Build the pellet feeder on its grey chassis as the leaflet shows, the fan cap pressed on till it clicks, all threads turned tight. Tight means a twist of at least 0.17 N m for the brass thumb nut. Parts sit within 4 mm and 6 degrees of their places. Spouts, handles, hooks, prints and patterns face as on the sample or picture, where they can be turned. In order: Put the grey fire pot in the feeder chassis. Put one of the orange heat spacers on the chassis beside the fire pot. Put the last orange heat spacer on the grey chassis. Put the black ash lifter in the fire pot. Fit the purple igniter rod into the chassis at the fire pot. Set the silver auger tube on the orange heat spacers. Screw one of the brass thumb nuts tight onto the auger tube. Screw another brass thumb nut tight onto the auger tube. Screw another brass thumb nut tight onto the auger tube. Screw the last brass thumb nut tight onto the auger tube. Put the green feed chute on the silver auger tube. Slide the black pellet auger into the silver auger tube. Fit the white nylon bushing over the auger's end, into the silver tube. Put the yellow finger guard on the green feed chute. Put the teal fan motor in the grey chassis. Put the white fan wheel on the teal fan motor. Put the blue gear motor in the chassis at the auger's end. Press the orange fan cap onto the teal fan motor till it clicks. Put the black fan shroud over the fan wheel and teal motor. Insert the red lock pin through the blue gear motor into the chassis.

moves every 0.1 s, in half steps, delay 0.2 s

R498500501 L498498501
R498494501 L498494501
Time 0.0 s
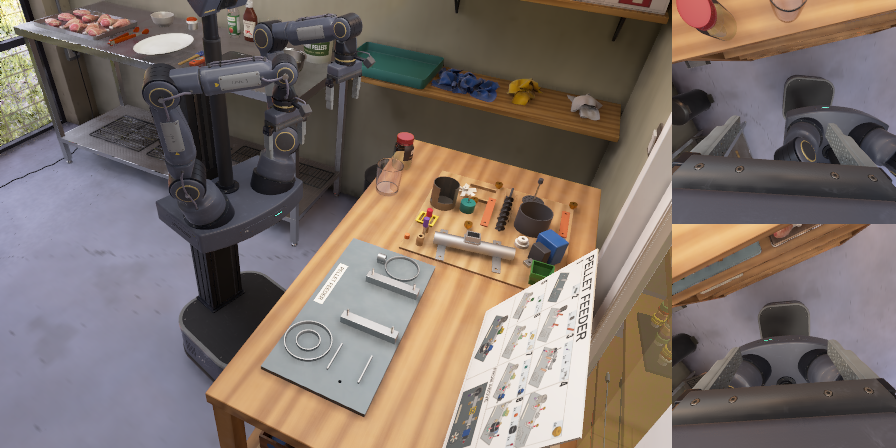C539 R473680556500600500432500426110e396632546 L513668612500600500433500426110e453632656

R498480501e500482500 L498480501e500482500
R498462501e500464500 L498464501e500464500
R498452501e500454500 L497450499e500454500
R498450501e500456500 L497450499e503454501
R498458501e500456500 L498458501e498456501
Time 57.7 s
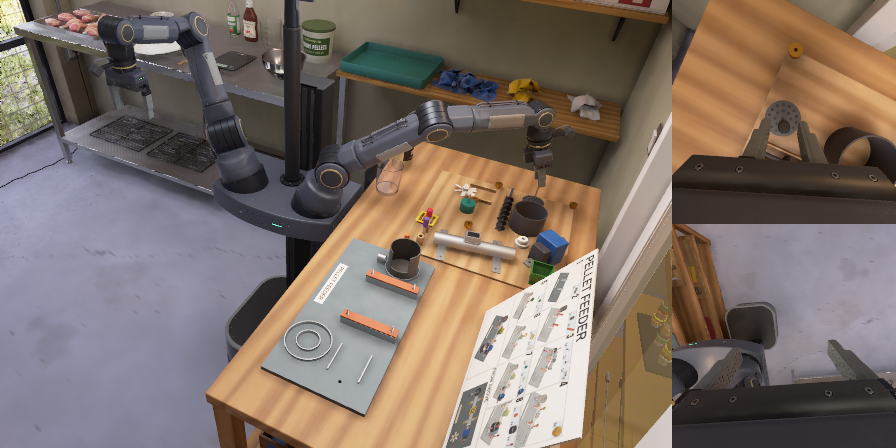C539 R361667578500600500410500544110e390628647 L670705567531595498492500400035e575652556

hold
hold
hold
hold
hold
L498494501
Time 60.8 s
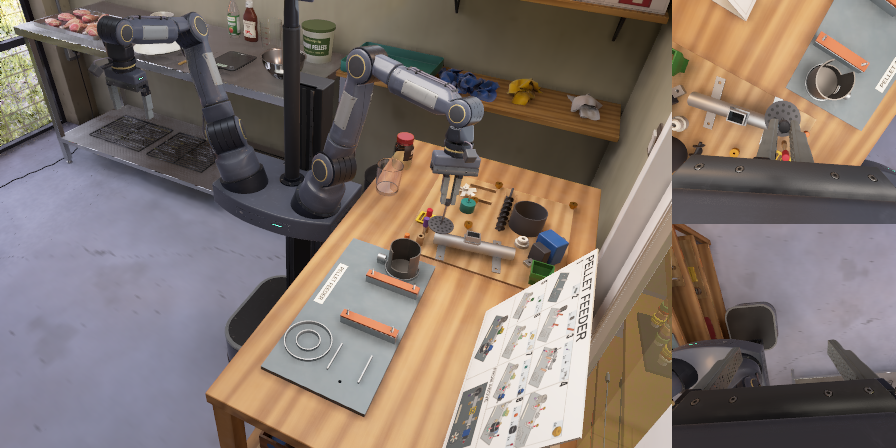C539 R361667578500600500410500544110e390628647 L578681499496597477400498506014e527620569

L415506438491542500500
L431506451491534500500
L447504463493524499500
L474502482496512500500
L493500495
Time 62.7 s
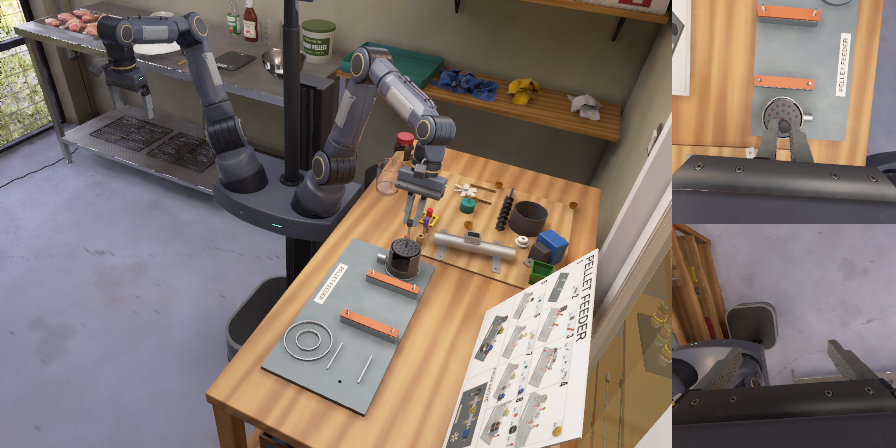C539 R361667578500600500410500544110e390628647 L555686483486595472411500545014e529620569

L501552502
L501548502
L501542502
L499532503
L499522503
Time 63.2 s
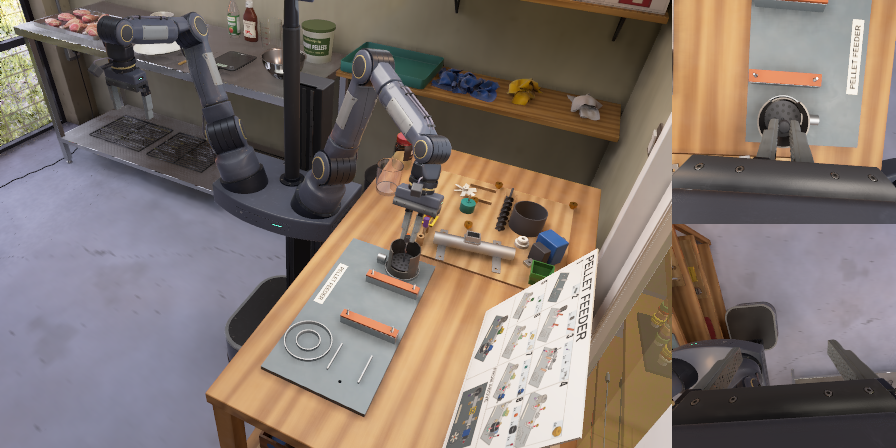C539 R361667578500600500410500544110e390628647 L555699483486595472411500545014e531621567

L499512503
hold
hold
L500502500501500502512
hold
hold
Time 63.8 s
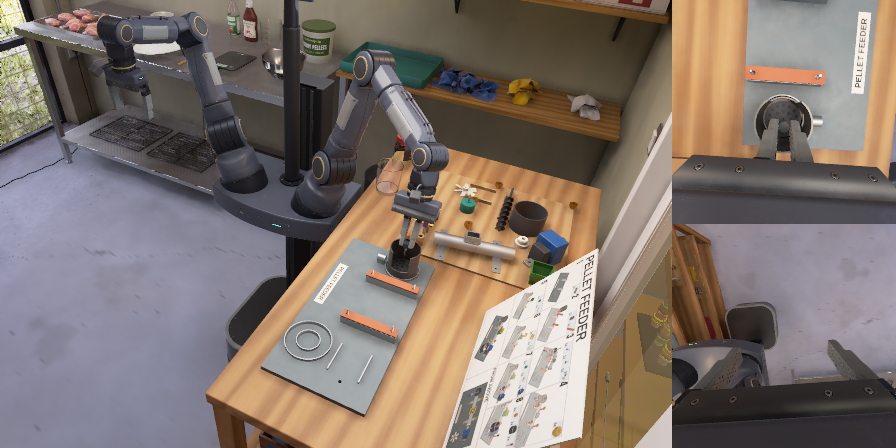C539 R360667578500600500410500544110e390628647 L555703483486595472411500545014e531621566

hold
hold
L501498502
hold
hold
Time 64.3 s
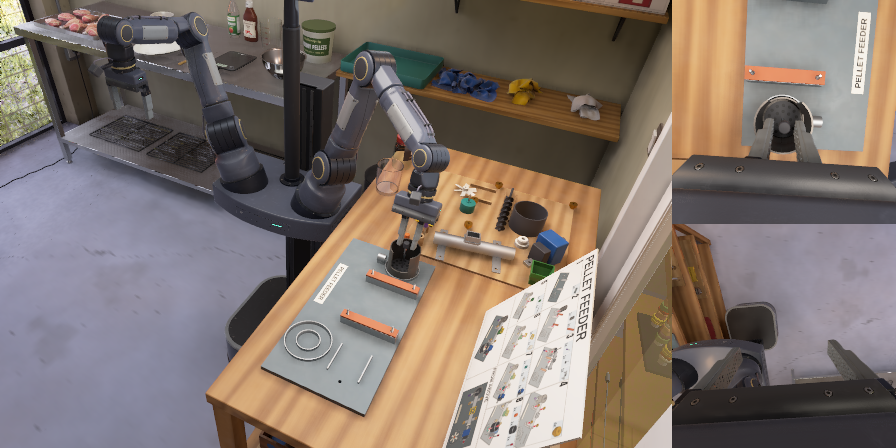C539 R361667578500600500410500544110e390628647 L555703483485595472411499545026e531621565

hold
L504480507
L507460512499500498509
L505452513e483494514
L502458508
L502474503
hold
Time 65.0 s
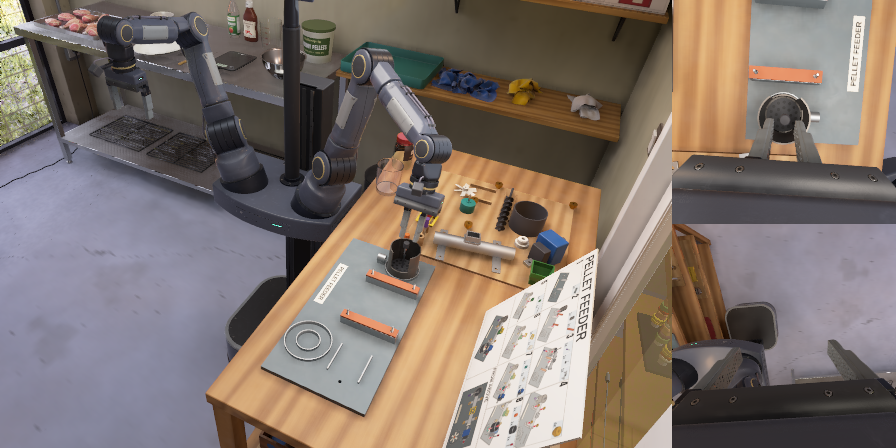C539 R361667578500600500410500544110e390628647 L556697484486595472411500545026e529620568

hold
hold
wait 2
B500499504
B501498515
B503496532
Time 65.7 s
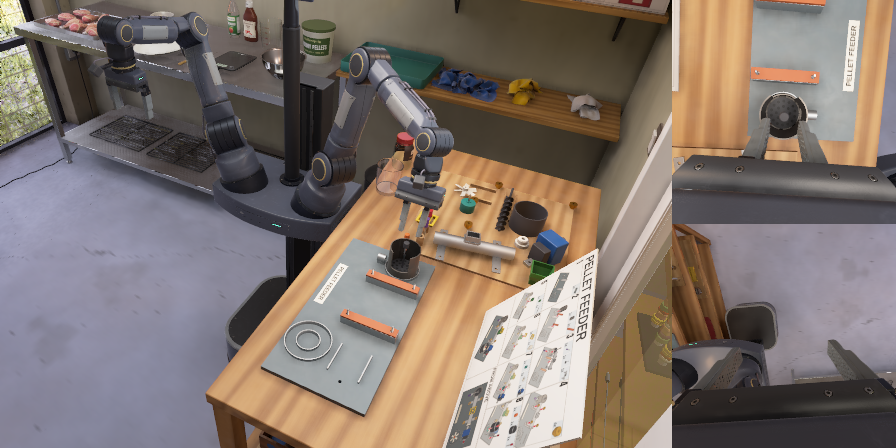C539 R361667578500600500410500544110e390628647 L556694485486595472411500545035e528620568

B505495549
B506493562
B507493569
B507492571
B507492570
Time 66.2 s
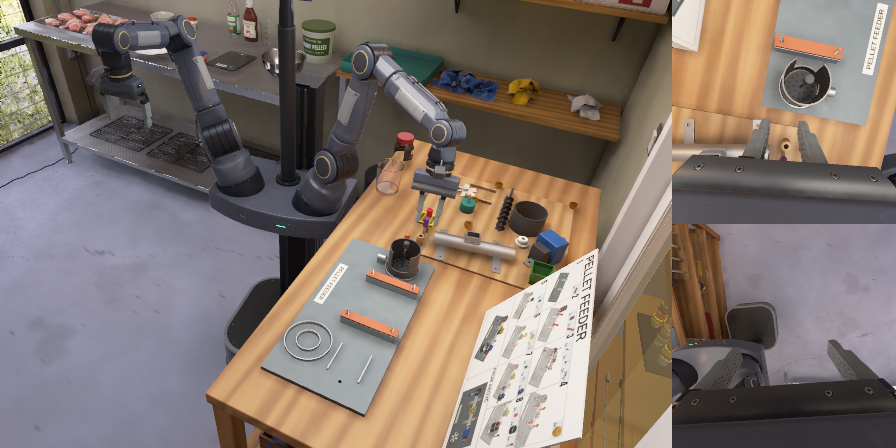C539 R363667561500600500404500530110e383628636 L570694498490595470405500531035e530620575

B506493562
B505495552
B503496537
B501498518
hold
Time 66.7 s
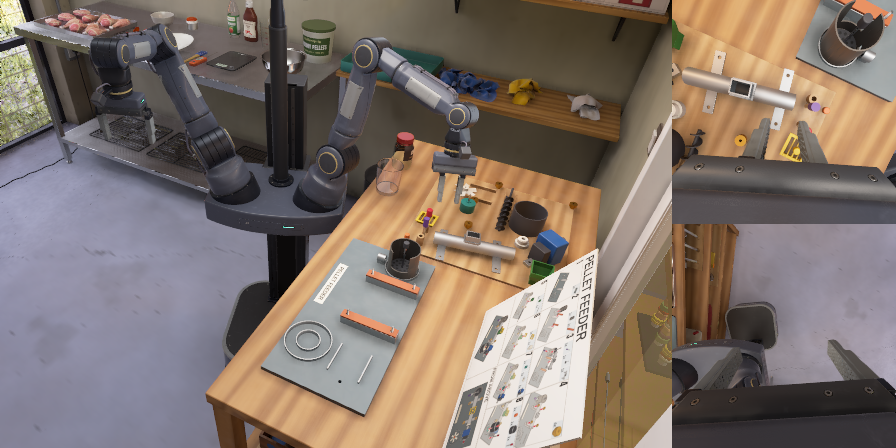C539 R372667537500600500400500508110e374628614 L587694521497595469400500510035e531620589

hold
hold
hold
L492502498496512505500
L485506494489524509500
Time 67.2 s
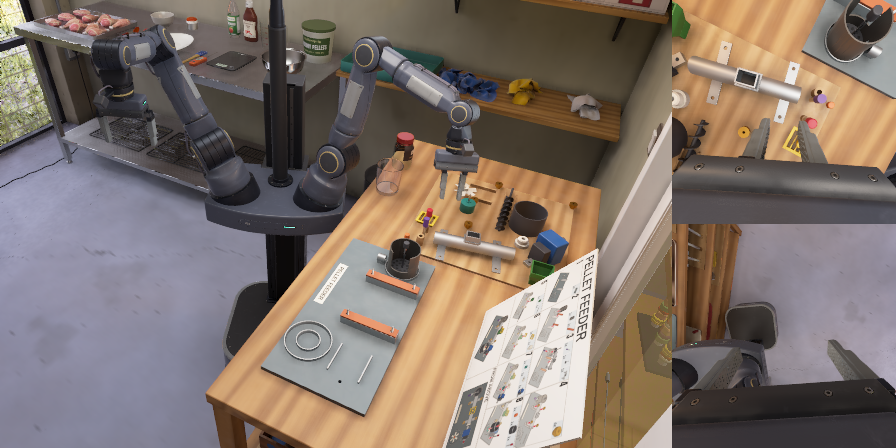C539 R373667535500600500400500506110e374628611 L589694524498595469400500508035e531620591

L478508489482536513500
L470510487477544515500
L467512486471548518500
L467512486466548517500
L470510487464546513500
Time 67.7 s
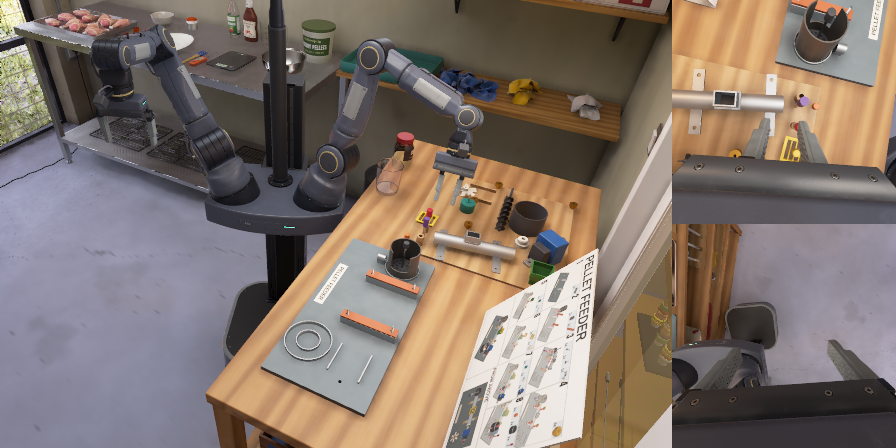C539 R373667535500600500400500506110e374628611 L583696521479589459407494535035e534621589

L470512487466542512500
L479520491473530508500
L486528496482518505500
L493520499490508503500
hold
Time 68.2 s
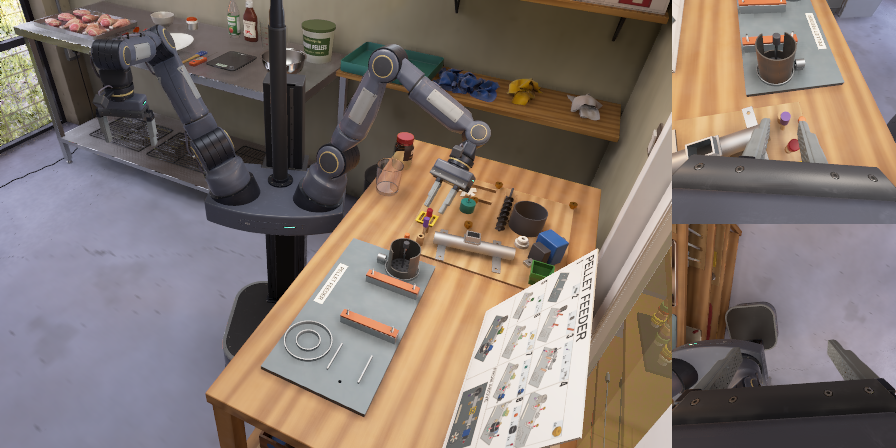C539 R373667535500600500400500506110e374628611 L577700518454572448425499566035e542623583

hold
L493508495502500499500
L487518489
L483520486
L484518488
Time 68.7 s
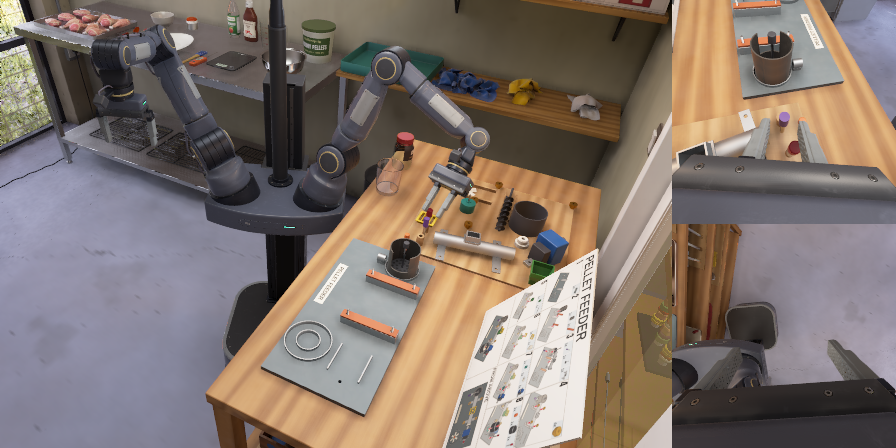C539 R373667535500600500400500506110e374628611 L575703517452571448426500567035e544624582

L487516489
L490516490
L494510494
L497502499
hold
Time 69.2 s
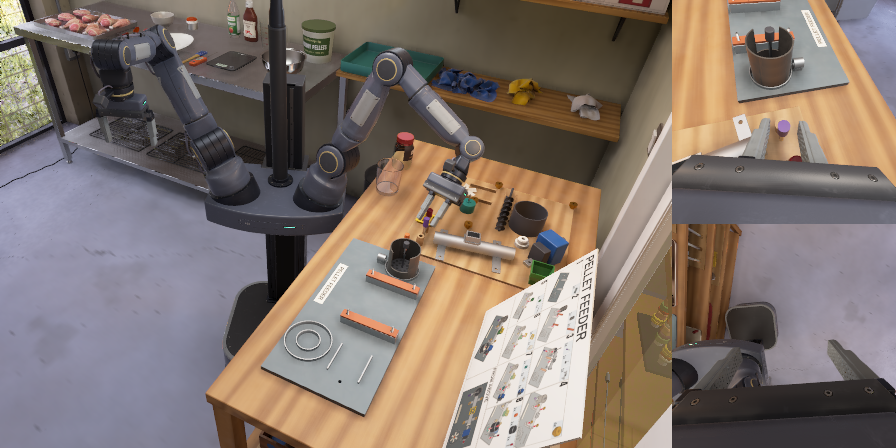C539 R373667535500600500400500506110e374628611 L572708513452571448426500567035e545625581

hold
L499498503500500500465
hold
hold
L500500500
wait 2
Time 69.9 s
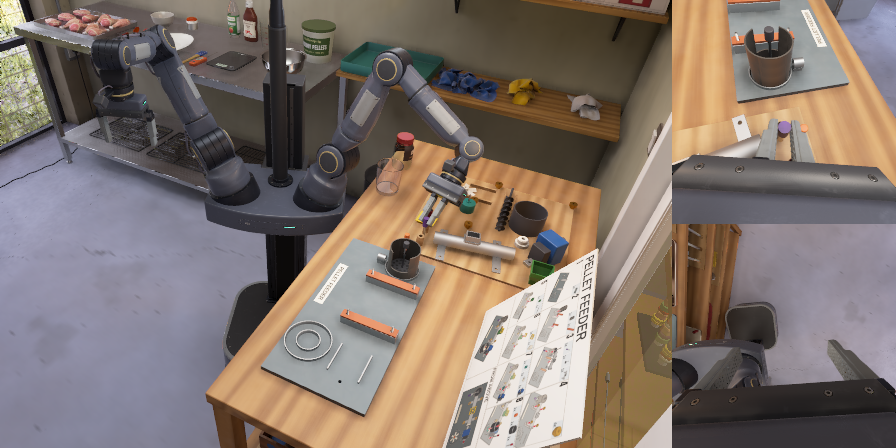C539 R373667535500600500400500506110e374628611 L572708514452571448426500567015e545625581

L499496503
L499480503
L500460500499500498500
L495446496498502497500
L490446487499504489500
L476452465496510472500
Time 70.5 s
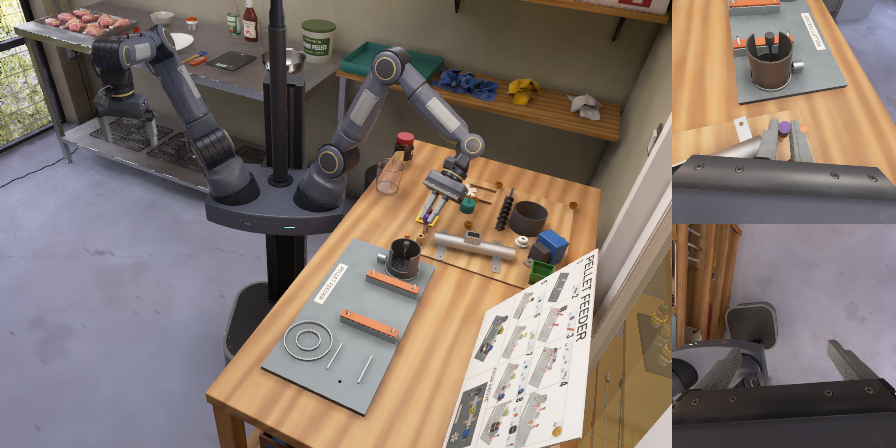C539 R373667535500600500400500506110e374628611 L572704513453571448426500567014e544624582

L462462441494518453500
L447466426494524439500
L443466422497528433500
L436468431498532428500
L431474442501534428500
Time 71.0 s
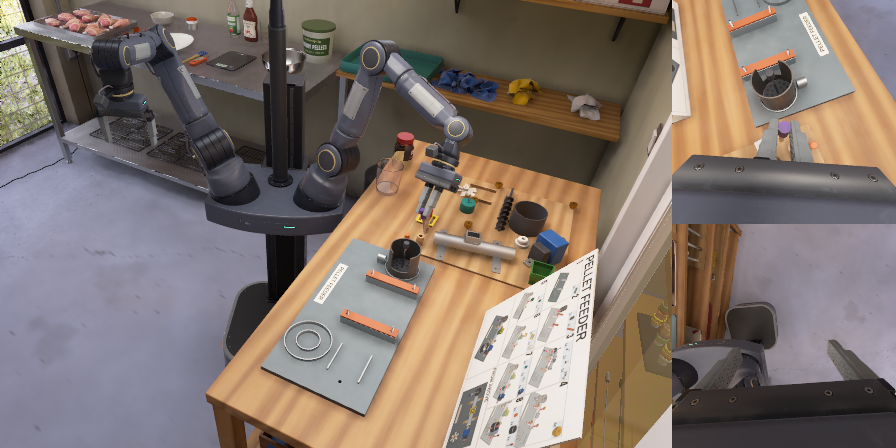C539 R373667535500600500400500506110e374628611 L565694503469581450438522575014e536621589

L427486461506534430500
L428494474509534431500
L426508487513534429500
L429520501518534430500
L431534516524532432500
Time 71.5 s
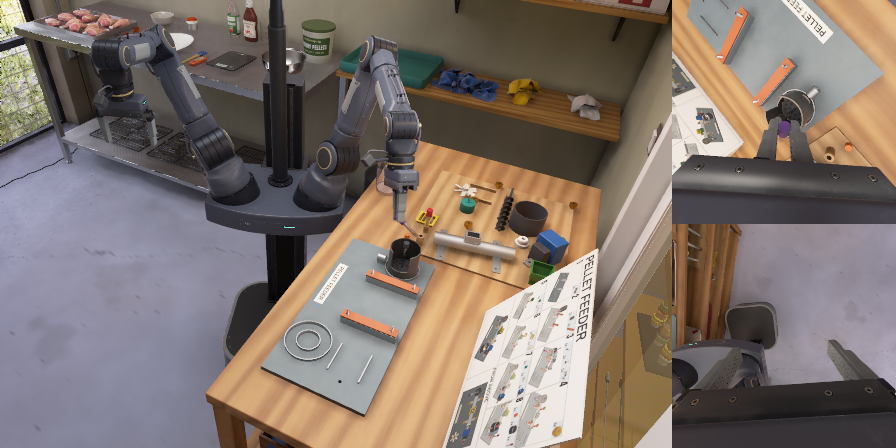C539 R372667535500600500400500506110e374628611 L547689489510590457485544589014e536621591

L434544526525532433500e543524400
L436560534527528437500e536534376
L447574537526524444500e518540361
L459588532520518459500e498544366
L475592525515512473500
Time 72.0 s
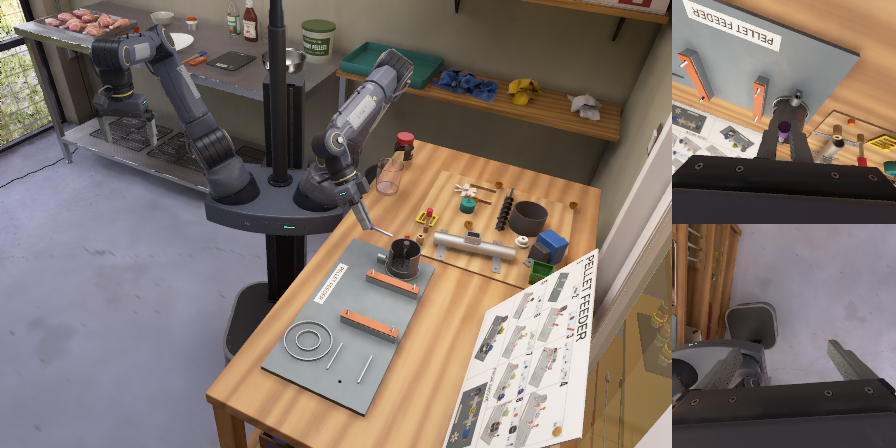C539 R372667535500600500400500506110e374628611 L529698493550580466532520593014e546626571

L489584518
L496560509504502495500
L498534505
hold
L501500502
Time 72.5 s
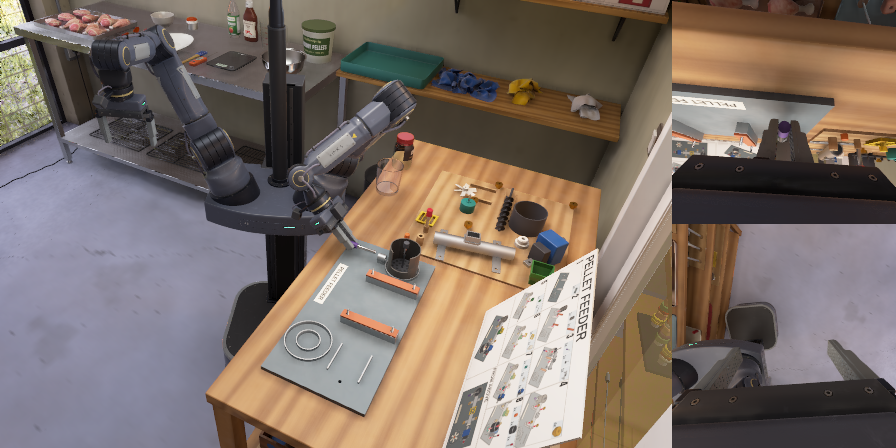C539 R372668535500600500400500506110e374628611 L522719498564571469543500590014e544636545

hold
hold
hold
L509498500
L519500496
L531500490
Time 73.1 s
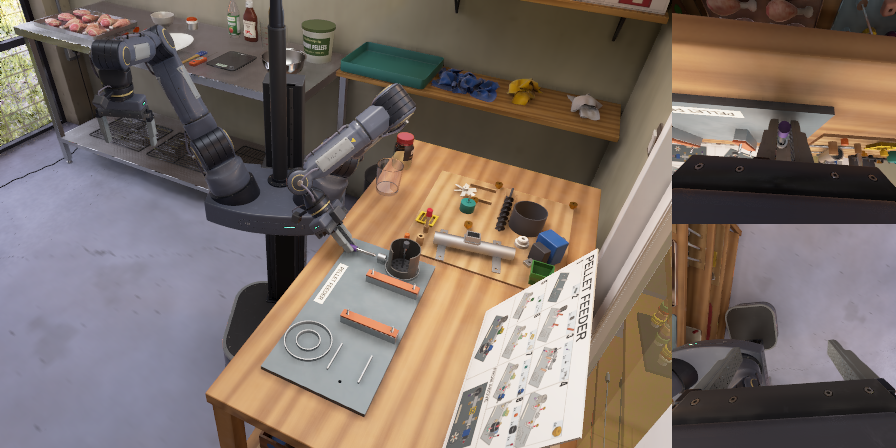C539 R372668535500600500400500506110e374628611 L522721498564571470543500590014e544636544

L538498486499498498500
L540498485
L540500485
L535498485
L530498488
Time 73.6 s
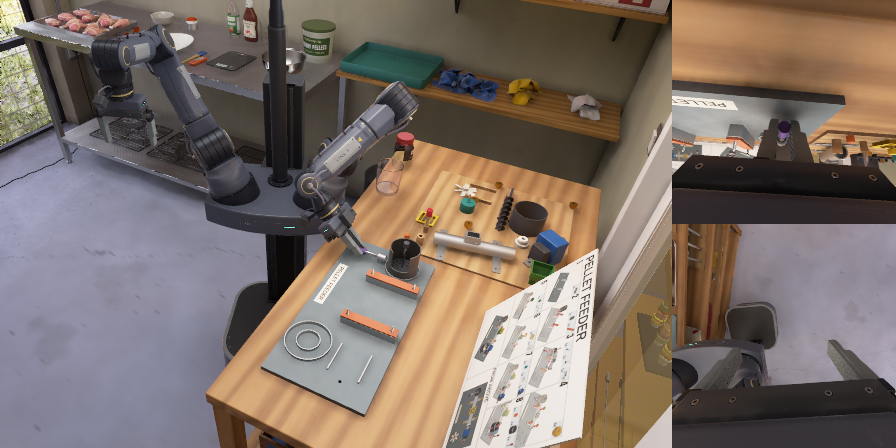C539 R372668535500600500400500506110e374628611 L530721495565570470542500591014e547636547

L523498492
L518498495
L510498497
hold
hold
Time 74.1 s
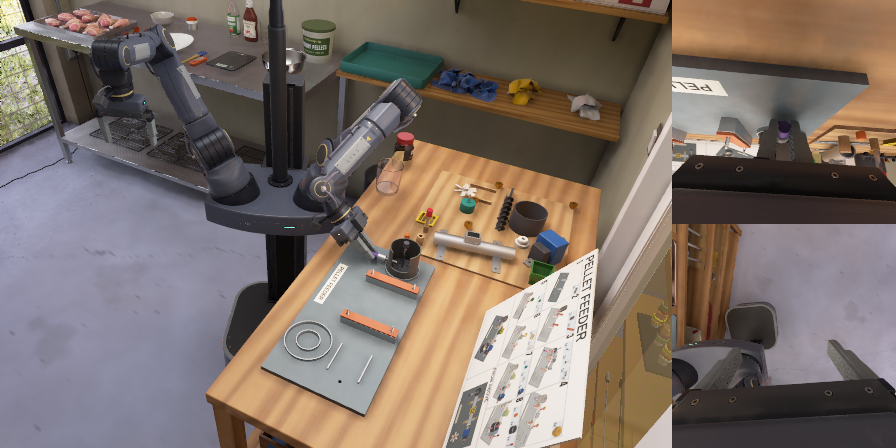C539 R372667535500600500400500506110e374628611 L537721491564570470542500591014e549635550

hold
L504500500496500493500e502508487
L504502500493500488513e499512478
L504502500494500490500
hold
hold
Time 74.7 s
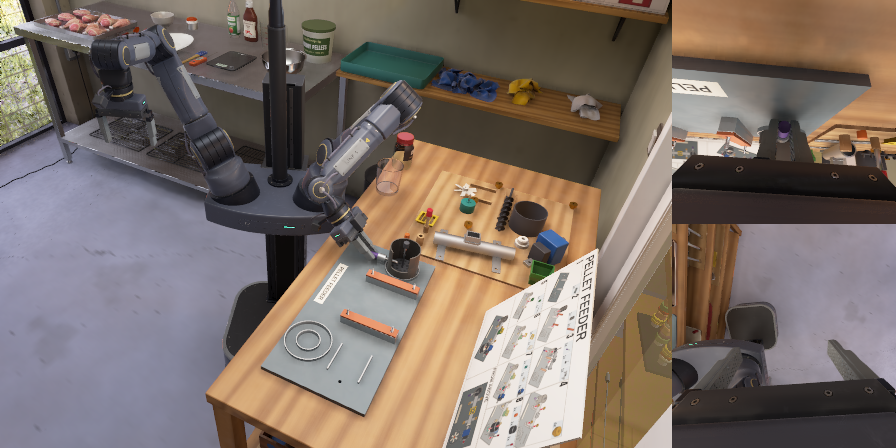C539 R372668535500600500400500506110e374628611 L536721491567567469543500590014e549636548

hold
hold
hold
hold
L484482512
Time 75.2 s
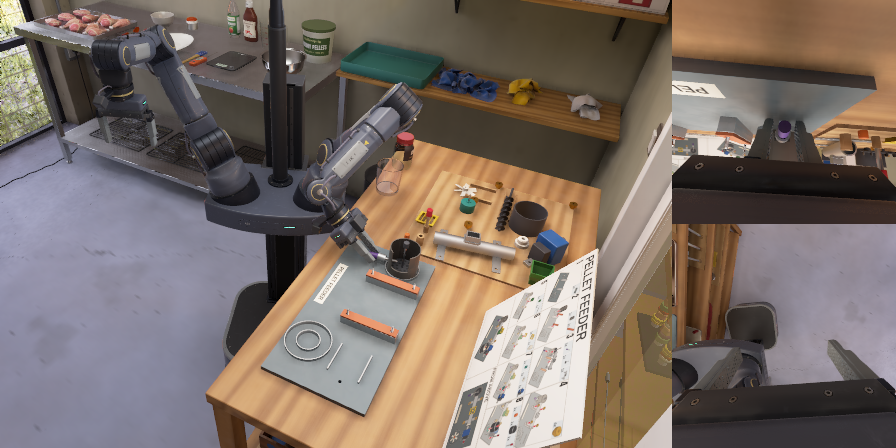C539 R373667535500600500400500506110e374628611 L537721491568566468543500590027e549637547

L471466518
L479446519496496505500
L502434512492490511531
L537428509486478524500
L567428508481466536500
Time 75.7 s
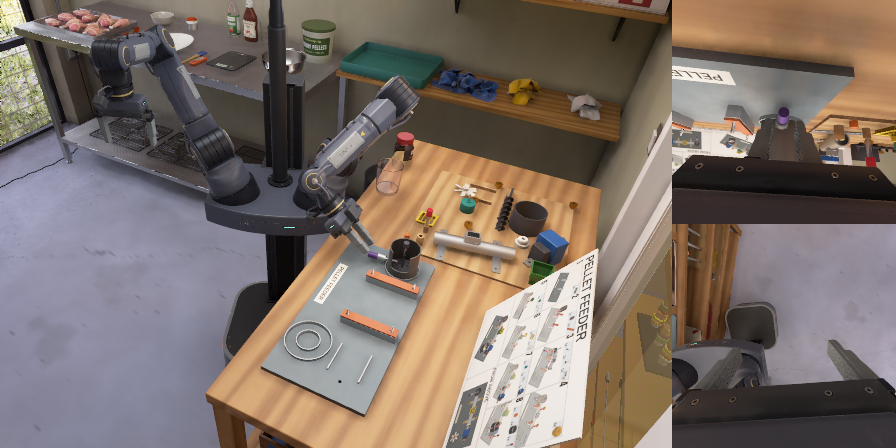C539 R372668535500600500400500506110e374628611 L533714494567567468541502591027e547634550

L586438509478456542500
L593452510477450545500
L594478512479448544500
L597496514481446543500
L599510518483444544500
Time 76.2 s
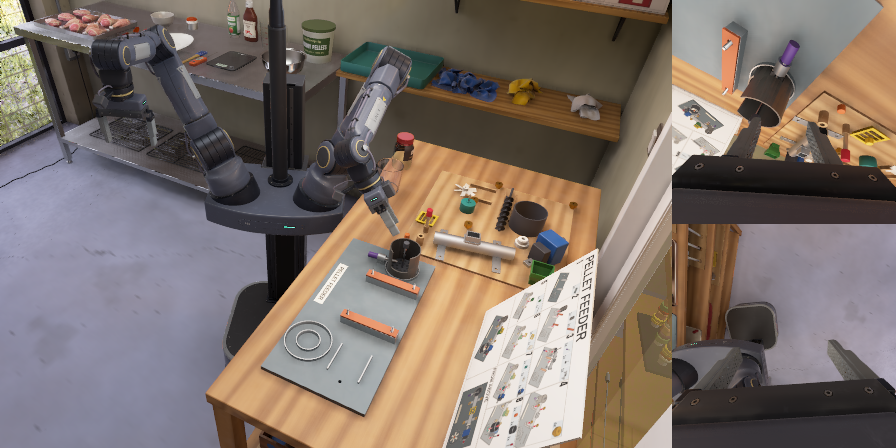C539 R372667535500600500400500506110e374628611 L551699496552582476503526596058e544624578

L595514518489444541500
L596516520490440540500
L596516520494438538500
L593516519496440534500
L593516519501438534500
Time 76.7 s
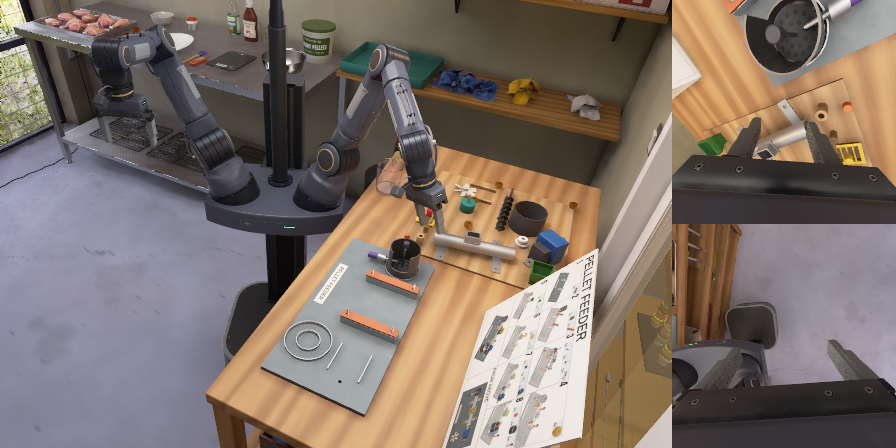C539 R372667535500600500400500506110e374628611 L576702500529595486446528579058e543623582

L593514519504436532500
L590512518506440531500e564544459
L572510514507452524500
L553508514506464515500
L525502507504482507500
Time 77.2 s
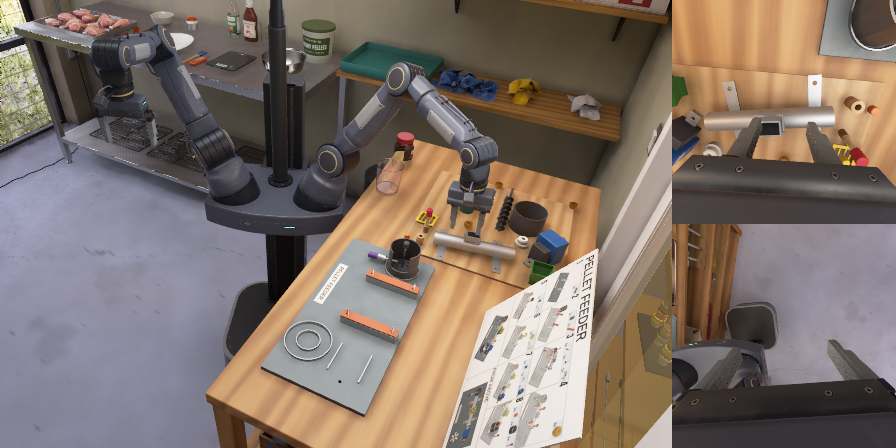C539 R373667535500600500400500506110e374628611 L600705504505600497408505538058e555631572

hold
hold
hold
hold
L498512501
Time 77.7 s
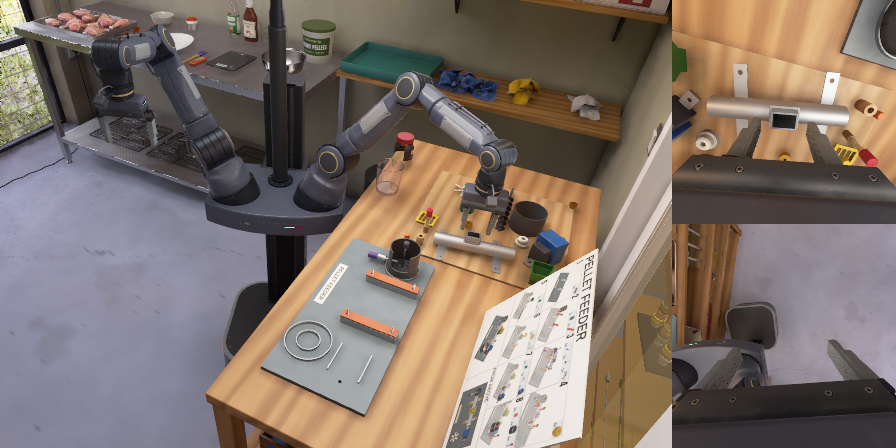C539 R373667535500600500400500506110e374628611 L605706505500600500404500527058e561636568

L498526501499500498500
L499534503
L499528503
L499518503
L497506502
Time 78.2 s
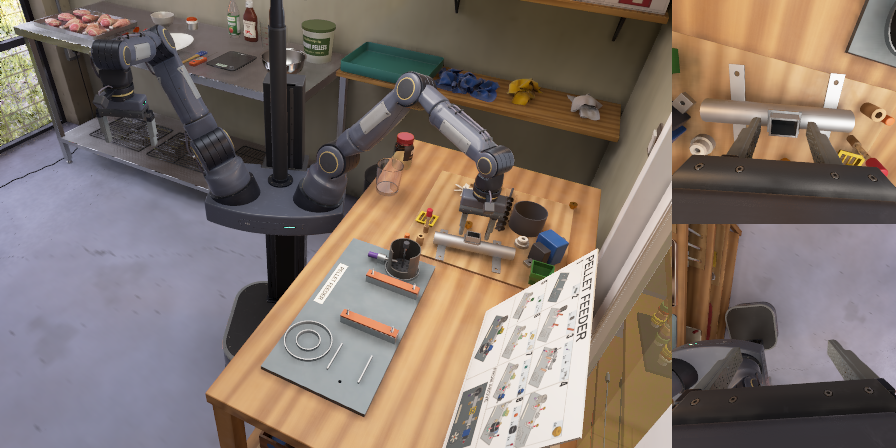C539 R373667535500600500400500506110e374628611 L605711505500600500404500527058e561636568

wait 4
L499498503500500500460
L499498503500500500460
L499498503500500500460
hold
hold
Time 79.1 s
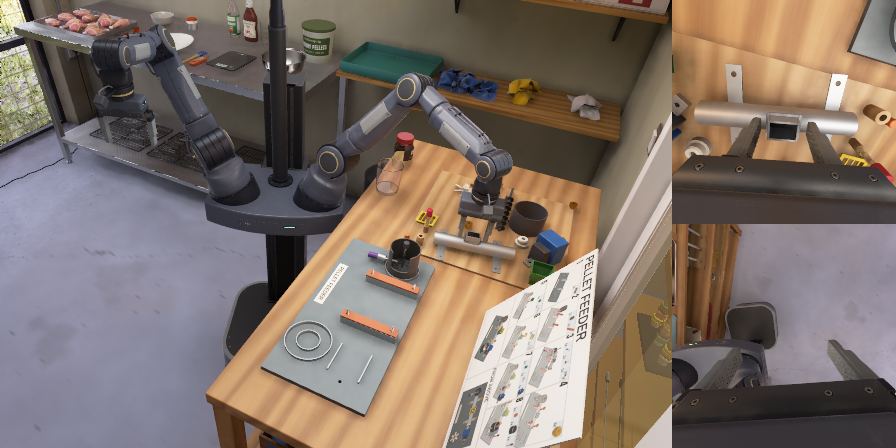C539 R373667535500600500400500506110e374628611 L604713505500600500404500527058e561636568

L501498502500500500460
L498498501500500500462
hold
L498488501
L498470501
L496442497498498501500
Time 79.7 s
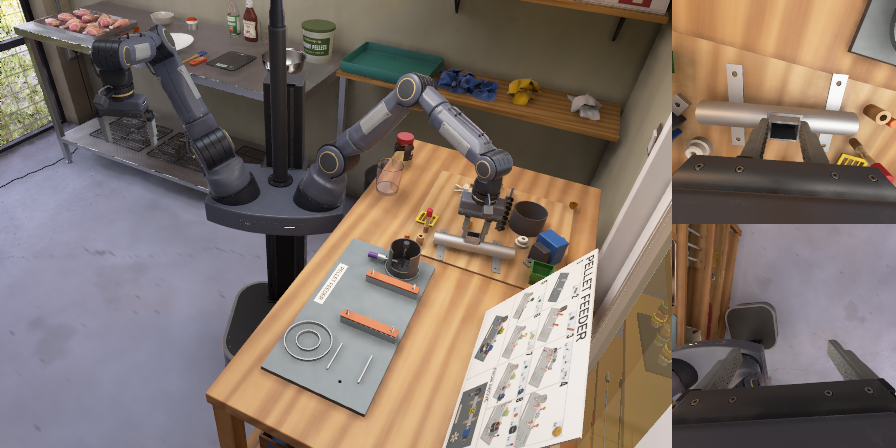C539 R373667535500600500400500506110e374628611 L604713505500600500404500527038e561636568

L490422494497494499500
L480404488499488498500
L470398480500484500500
L458404466500476500500
L441426453500466500500
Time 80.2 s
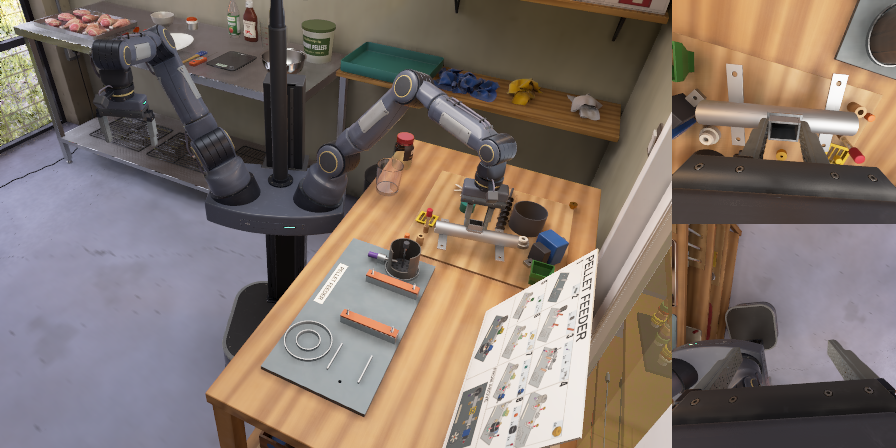C539 R373667535500600500400500506110e374628611 L603699503500600500403500523038e559634568

L426446441500458500500
L416466432500452500500
L415482431500450500500
L414488429500448500500
L413492432500448500500
